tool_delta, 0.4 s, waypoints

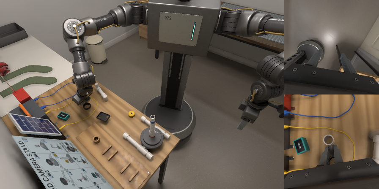R -391 776 664, -39 88 26, 55 0 83, 14. L 434 643 419, 0 100 0, -59 0 -81, 60. Base. Camera 1587, -2 73 68, 100 2 0

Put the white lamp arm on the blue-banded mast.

R412516369522500459486 L501500500 B500500500
